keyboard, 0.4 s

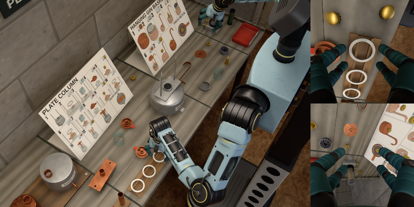R 261 1114 1263, -21 94 25, -94 -27 22, 58, tips 19 -37 131, 19 37 131, -19 37 131, -19 -37 131. L 23 1312 661, 0 100 0, 93 0 -38, 55, tips 19 36 131, 19 -36 131, -19 -36 131, -19 36 131. Base. Camera 1358, 0 82 58, 100 0 0

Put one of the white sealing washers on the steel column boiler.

L> f16 s1
